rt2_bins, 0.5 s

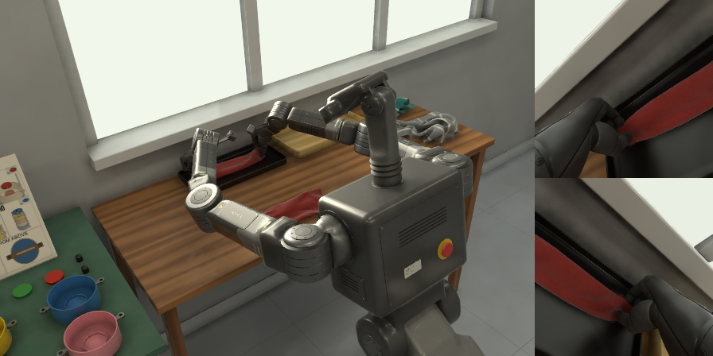R 778 -114 22, 7 -1 -100, 100 -1 7, 0, tips 16 40 124, 17 56 125, 7 45 63, -10 43 56, -22 42 51. L 781 128 23, 6 0 -100, -100 1 -6, 0, tips 15 -39 124, 16 -55 125, 7 -45 63, -10 -43 56, -22 -42 51. Base. Camera -550 696 937, 71 -44 -55, -56 -82 -6

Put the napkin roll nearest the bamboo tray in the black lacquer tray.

0 142 128 128 127 123 128 255 128 128 128 128 128 128 128 128 128 128 128 128 128 128 128 142 128 128 129 122 129 255 128 128 128 128 128 128 128 128 128 128 128 128 128 128 128 128 128 128
